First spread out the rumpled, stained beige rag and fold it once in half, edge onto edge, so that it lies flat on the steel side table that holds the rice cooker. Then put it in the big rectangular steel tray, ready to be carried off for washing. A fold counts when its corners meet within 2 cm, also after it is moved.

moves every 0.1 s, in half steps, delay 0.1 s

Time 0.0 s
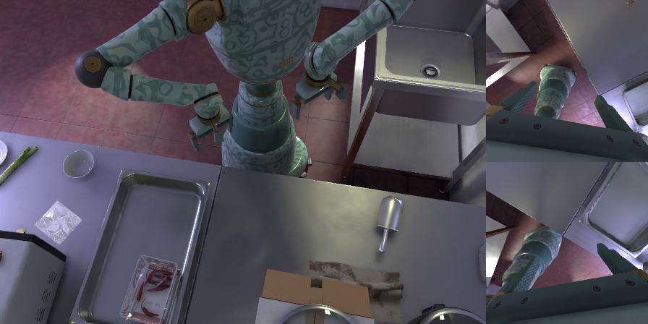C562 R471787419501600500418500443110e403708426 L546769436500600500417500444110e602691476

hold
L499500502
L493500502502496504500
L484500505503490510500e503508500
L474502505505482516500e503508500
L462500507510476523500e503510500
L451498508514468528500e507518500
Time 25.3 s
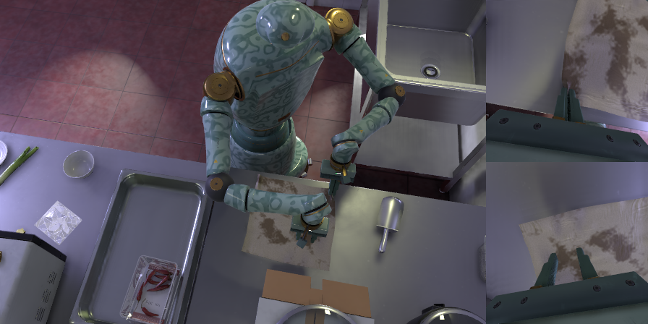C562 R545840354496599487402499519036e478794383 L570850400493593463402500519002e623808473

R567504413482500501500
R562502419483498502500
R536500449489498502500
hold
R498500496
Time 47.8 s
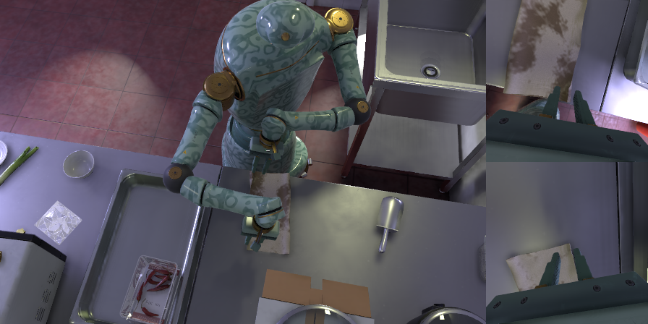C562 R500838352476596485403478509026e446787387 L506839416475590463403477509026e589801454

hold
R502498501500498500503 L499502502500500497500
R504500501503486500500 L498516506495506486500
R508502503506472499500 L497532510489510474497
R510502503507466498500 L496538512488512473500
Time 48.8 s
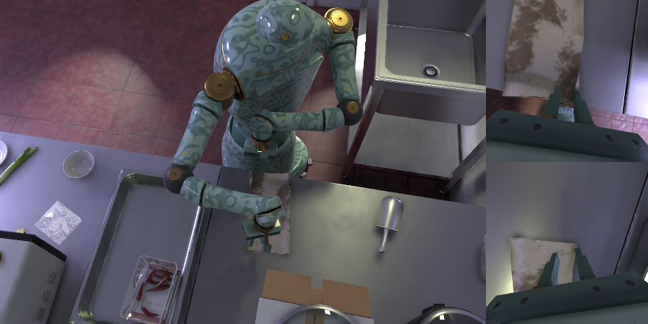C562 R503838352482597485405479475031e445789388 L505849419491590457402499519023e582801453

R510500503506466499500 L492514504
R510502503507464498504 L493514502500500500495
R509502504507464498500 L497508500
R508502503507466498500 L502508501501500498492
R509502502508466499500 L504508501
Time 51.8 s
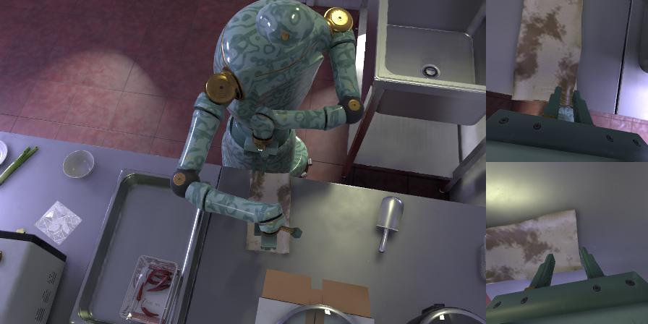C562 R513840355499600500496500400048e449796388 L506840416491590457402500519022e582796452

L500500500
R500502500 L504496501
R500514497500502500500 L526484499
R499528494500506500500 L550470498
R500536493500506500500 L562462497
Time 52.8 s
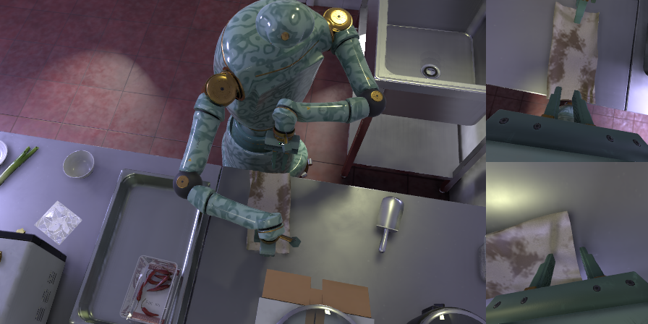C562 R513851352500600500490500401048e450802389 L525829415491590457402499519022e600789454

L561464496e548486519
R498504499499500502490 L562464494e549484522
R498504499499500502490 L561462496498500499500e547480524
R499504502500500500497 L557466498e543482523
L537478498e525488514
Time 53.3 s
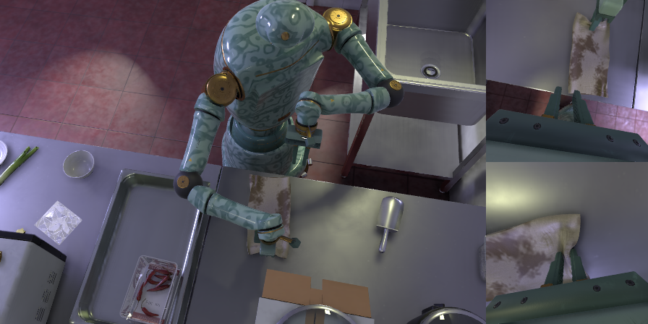C562 R513851352500600500490500401014e450802389 L541819414491590457402499519022e614785460

Le506496505
hold
R497504500499500502494
R497504500499500502494
hold
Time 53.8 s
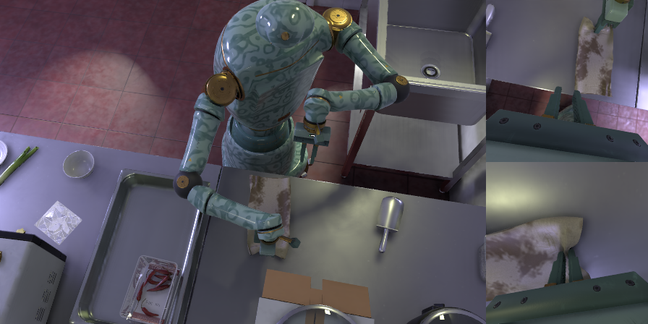C562 R513851352500600501490501401007e450802389 L546816414491590457402500519022e617784462

hold
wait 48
R481480505500516500500
R462456511500532500500
R450444512500538500500
R448448513500536500500
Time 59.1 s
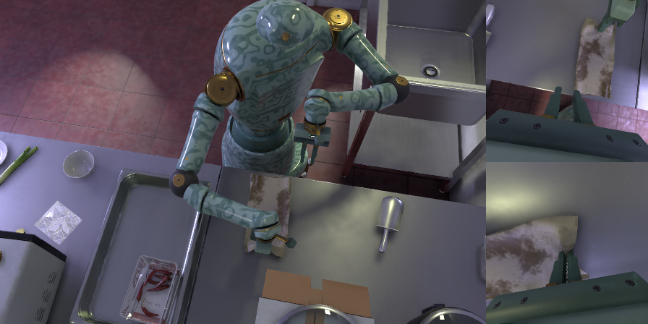C562 R510849353500600500482500402004e446799389 L546816414491590457402500519022e617784462

R443454509500536500500
R440460507502538501500
R438464506502538501500 L499498502
R436468504500538500500
R435472503500536500500
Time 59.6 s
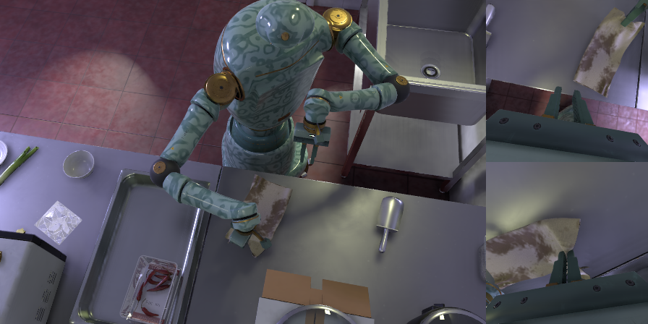C562 R494835355500600500446500416004e433789394 L546816414491590457402500519022e617784462

R434472505502538501500
R434474505502536501500
R431474505499536502500
R430474507499538502500
R429476511500538500500
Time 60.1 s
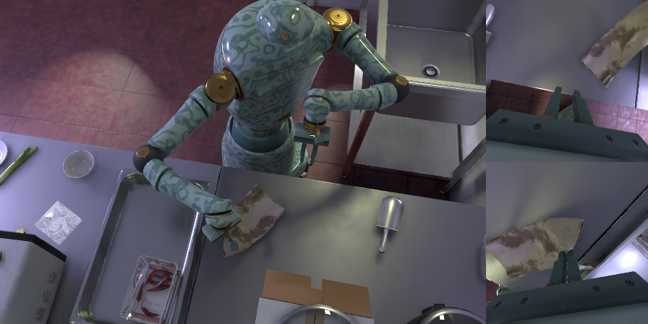C562 R476828356500600500421500439004e421783403 L546816414491590457402500519022e617784462

R426478511500536500500
R423478515500536500500
R420480519500538500500
R417482523502538501500
R413484525502538501500
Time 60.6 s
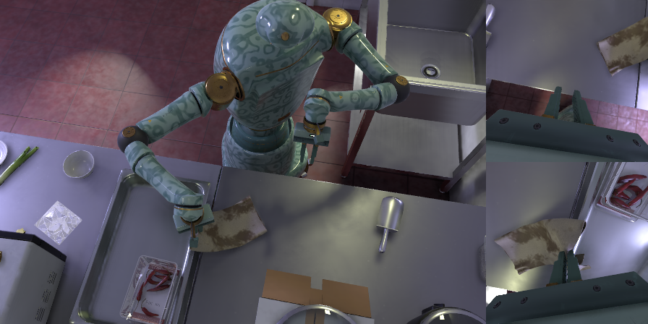C562 R455823359500600500405500470004e410775416 L546816414491590457402500519022e617784462

R409486527499536502500
R410488529499532502500
R415490529500526500500
R424492527500522500500e484486551
R432494526500518500500e487492543
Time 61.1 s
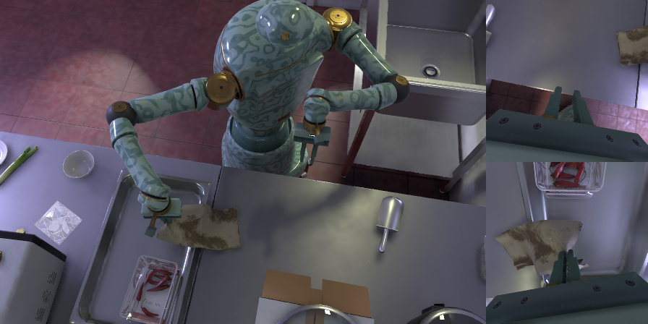C562 R432819366500600500400500501004e402767432 L546816414491590457402500519022e617784462

R435496526500514500500e490492540
R434498527502510501500e491492538
R434506527502510501500e491498538
R437512527499510502500
R439524527499508502500
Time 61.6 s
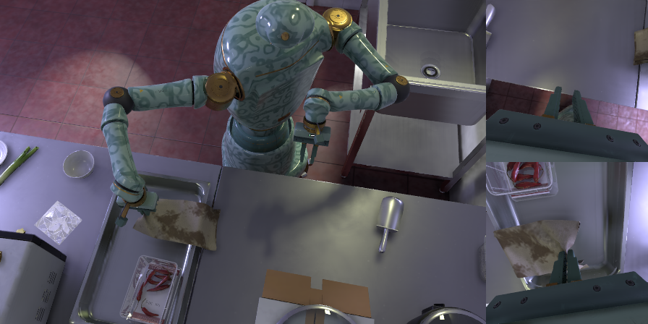C562 R414819372500600500401500514004e399765444 L546816414491590457402500519022e617783462

R443536525500506500500
R453548519
R459558517500502500500e495526514
R466564515e496528509
R470566513e497526508
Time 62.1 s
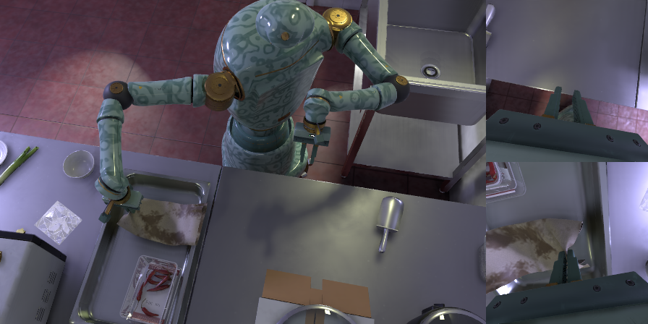C562 R400831378500600500402500519004e397769450 L546816414491590457402500519022e617784462

R472566514e498522503
R475562513e498522503
R484538508e499516502
hold
hold
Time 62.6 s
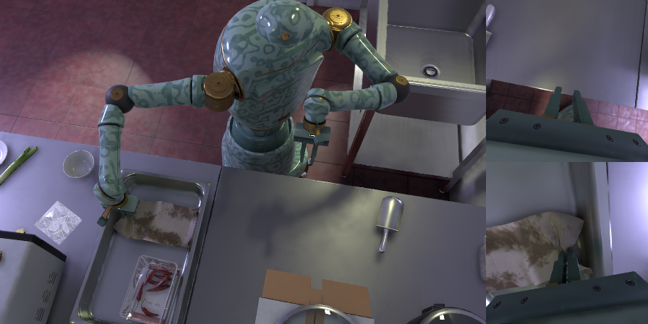C562 R393847381500600500402500519004e396775452 L546816414491590457402500519022e617784462

hold
hold
R504498501500500500508
R508496499500500500520
R511494498
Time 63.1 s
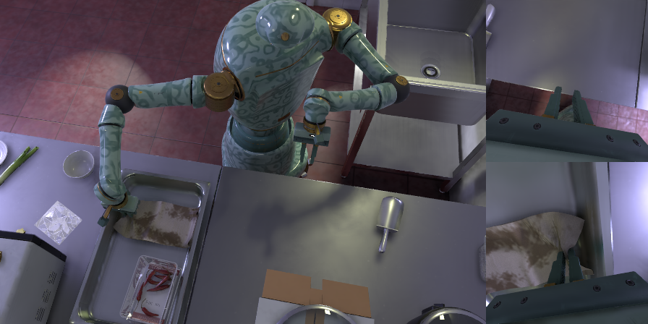C562 R393846381500600500402500519023e397775452 L546816414491590457402500519022e617784462

R511488498
R508454499
R510418500e501474508
R526406505e503466510
R546414510e504464511
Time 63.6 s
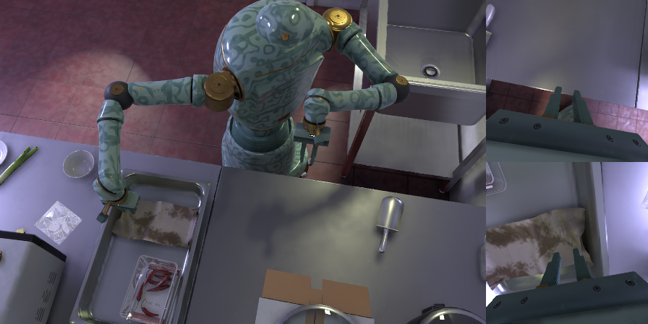C562 R397834380500600500402500519024e397771452 L546816414491590457402500519022e617783462

R565428514e504464511
R578436517e506464509
R585442520e508464506
R581450519e509466502
R552470512e506478499
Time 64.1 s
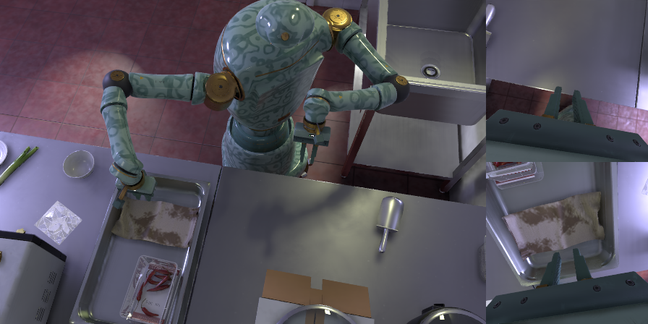C562 R415816385499600500402499518024e398762455 L546816414491590457402500519022e617784462

R518488506e501492498
hold
hold
R472528511501500506500
R443556522502500511500
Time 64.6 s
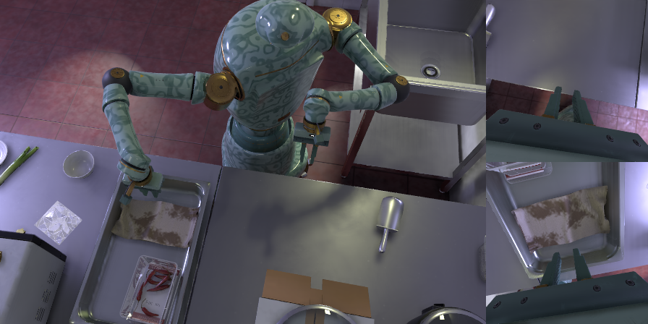C562 R419814386500600500402500519024e399759455 L546816414491590457402500519022e617784462

R428566528502500511500e494530528
R428566528503500512500e492534527
R431566528503500512500e495532524
R436562524502500511500e497526518
R458538516501500508500e499518512
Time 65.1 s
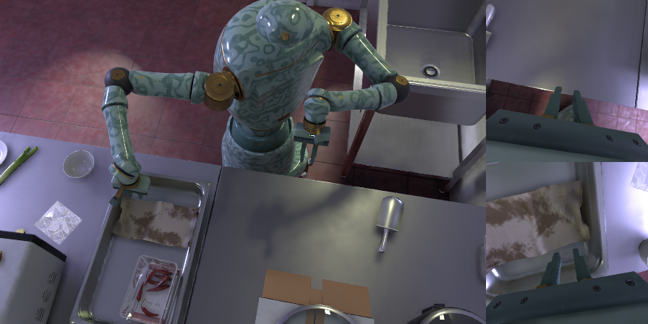C562 R400833392489599503402488519024e397766462 L546816414491590457402500519022e617784462

hold
hold
hold
R500518503498500493500
R500540503497500488500
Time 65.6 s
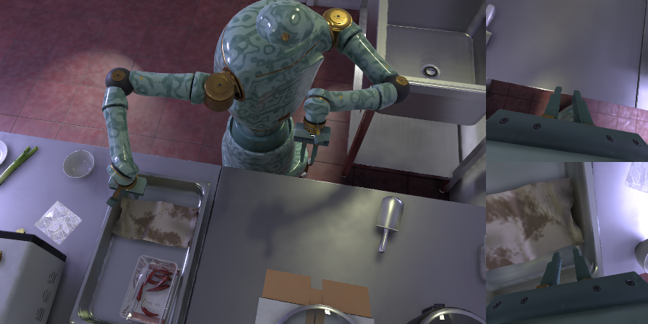C562 R397836394486599503403486519024e397768463 L546816414491590457402500519022e617784462

R500546503497500485500
R503542502497500485500e497532508
R500534503497500490500e498528506
R498528503499500494500e499520502
R496522502500500497500
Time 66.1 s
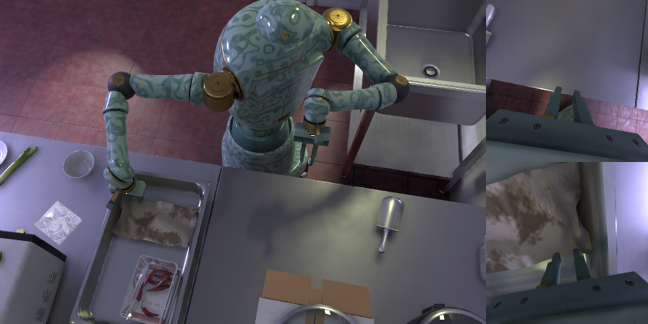C562 R397847394498600500402498519024e396775465 L546816414491590457402500519022e617783462

R499520502500500497500
R499512502
hold
hold
R499496502
R496490502501500506500
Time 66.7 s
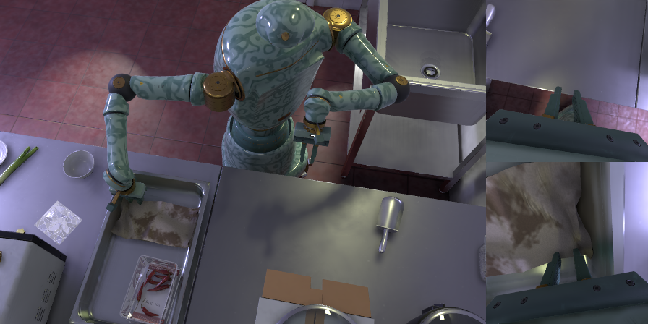C562 R396851394500600500402500519024e396777465 L546816414491590457402500519022e617784462

R489488502502500514500
R483492502504500518500
R488500503503500512500
R493508502
R496508502
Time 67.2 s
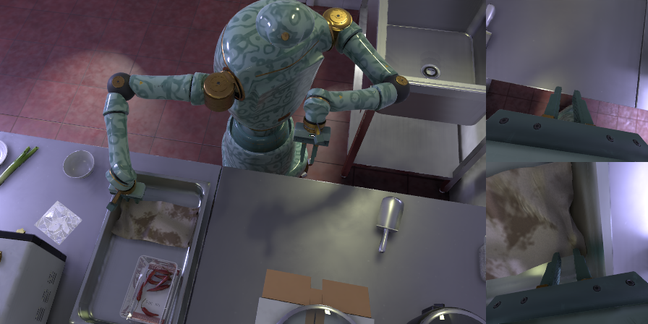C562 R394849395490599502402489519024e396775464 L546816414491590457402500519022e617784462

hold
hold
R502502501498500493496
R504504501497500488490e500516510
R504504501497500488496
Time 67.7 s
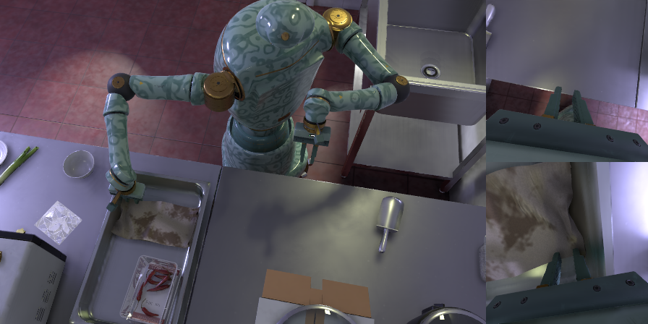C562 R394850395491600502402491519020e396775464 L546816414491590457402500519022e617784462

R506502499498500489497
R506502499
R506502499500500497493
R506500499
R504500498498500499495
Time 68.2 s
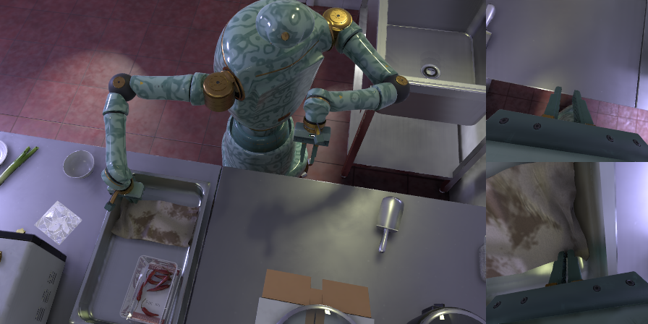C562 R395851395499600500402499519005e396778465 L546816414491590457402500519022e617784462

R506502499
R506502499500500500500
hold
hold
hold
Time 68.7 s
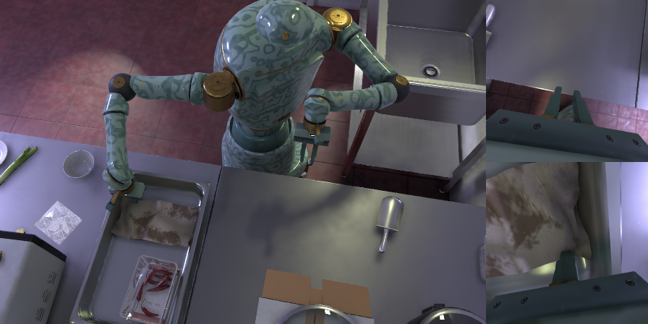C562 R396851394499600500402499519000e396777465 L546816414491590457402500519022e617784462

R497500500
R493500502
R490500503
R492500501
R494500501
hold
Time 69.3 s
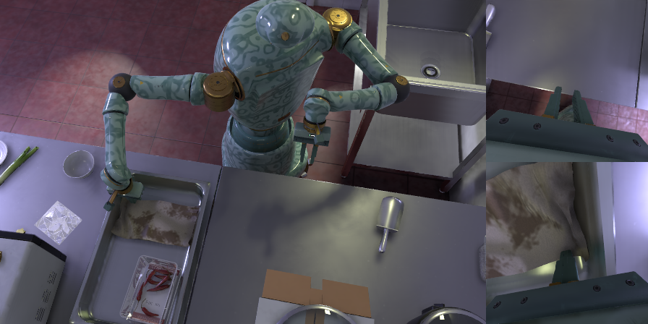C562 R394851395500600500402500519000e396777465 L546816414491590457402500519022e617784462

hold
R496500502
hold
R494500501
R493500502
hold
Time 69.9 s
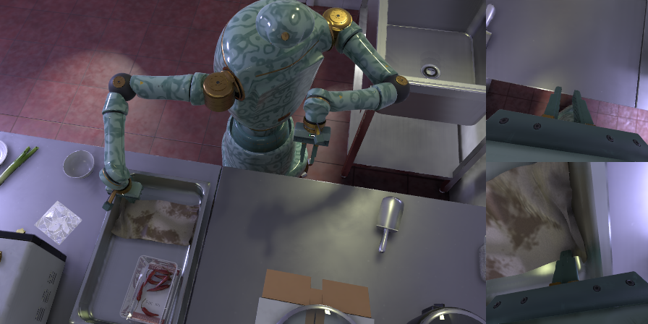C562 R393850395500600500402500519000e396777465 L546816414491590457402500519022e617783462

hold
hold
R503482500
R503462500500500500510e501488506
R507446498500500500507e502480504
R512438497500500500510e502472501
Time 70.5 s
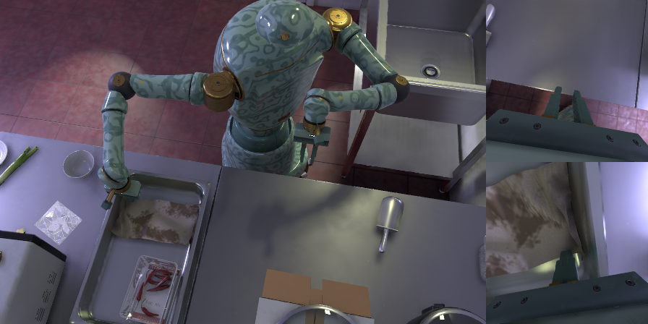C562 R393847395499600500402500519000e396776466 L546816414491590457402500519022e617783462

R526424492e504458495
R541412486500500500511e504452491
R560420480e506454479
R577432475501500498509e506458469
R583442473e506462462
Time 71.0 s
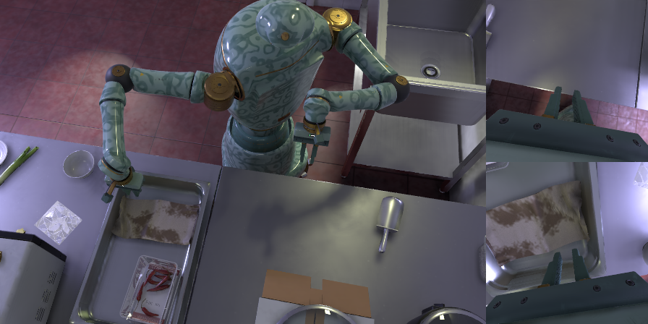C562 R402827392499600500402499519021e397765465 L546816414491590457402500519022e617783462

R582450475e508466460
R552470484500500500500e505480474
hold
hold
R499500502
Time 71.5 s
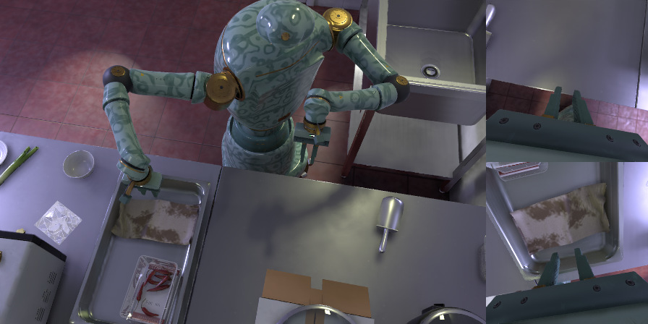C562 R418816387499600500402499519030e399758457 L546816414491590457402500519022e617783462

hold
hold
hold
hold
hold
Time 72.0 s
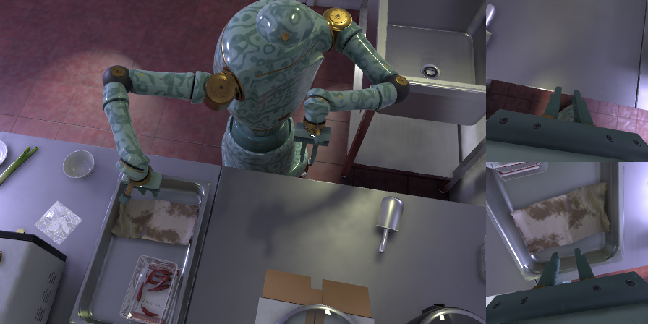C562 R418816387500600500402500519030e399759457 L546816414491590457402500519022e617784462

hold
hold
hold
hold
hold
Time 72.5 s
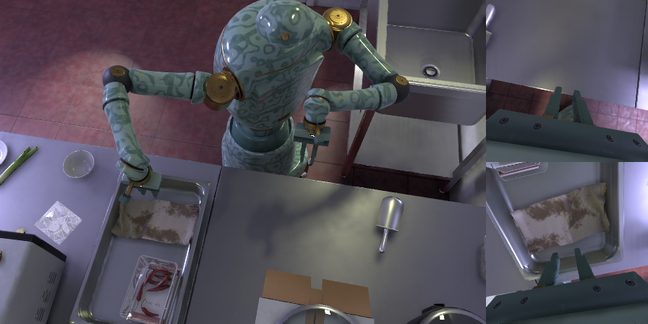C562 R418816387500600500402500519030e399759457 L546816414491590457402500519022e617784462

done
